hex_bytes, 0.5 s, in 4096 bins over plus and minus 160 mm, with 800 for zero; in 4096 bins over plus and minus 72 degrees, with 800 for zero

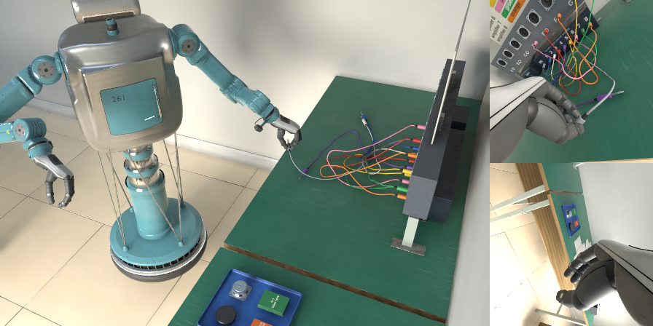R -582 887 979, -18 85 -50, 95 1 -32, 24, tips 15 27 124, 21 67 125, 4 66 125. L 123 1024 1397, 5 100 6, -100 5 4, 8, tips 14 -34 124, 21 -57 126, 4 -57 125. Base. Camera 1114, -3 62 79, 100 4 0

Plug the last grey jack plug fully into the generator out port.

800800800800800800BF58008008008008008008008008006149BA69583E82BB83FE8800800800800800800800800800800800800
